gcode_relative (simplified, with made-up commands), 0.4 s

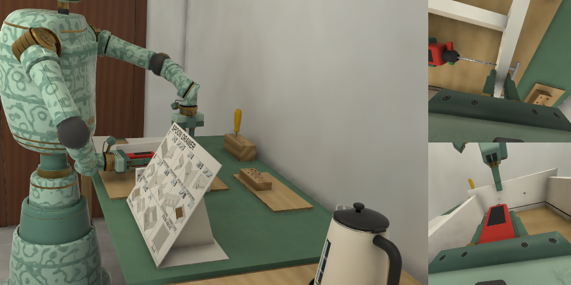R 366 -51 78, 86 52 -1, 52 -86 0, 42. L 507 24 122, 2 2 -100, 86 50 3, 18. Base. Camera 717 -1686 644, -6 96 -28, 99 8 7

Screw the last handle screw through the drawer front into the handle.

T1 G91 G1 X0.8 Y1.0 Z-0.1 A0.0 B0.0 C0.0 S32.0
T2 G91 G1 X-0.6 Y-0.8 Z0.0 A0.0 B0.0 C0.0 S0.4
